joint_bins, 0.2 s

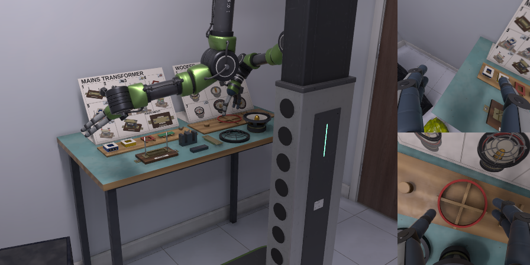R joints 1 13 60 38 -83 52, 534 -159 66, 20 3 -98, 41 -91 6, 104, tips 0 -61 146, 12 60 147, -12 60 147. L joints 78 -3 85 64 -98 19, 347 559 191, 74 27 -61, 41 -91 10, 126, tips 0 75 145, 12 -74 147, -12 -74 147. Torso joints 841. Base. Camera -975 1011 659, 78 -51 -35, -55 -84 -1

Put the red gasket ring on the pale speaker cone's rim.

126 155 79 124 128 130 212 128 128 128 128 128 128 128 128 128 128 128 128 128 128 128 255 128 128 128 128 128 128 128 128 128 128 128 128 128
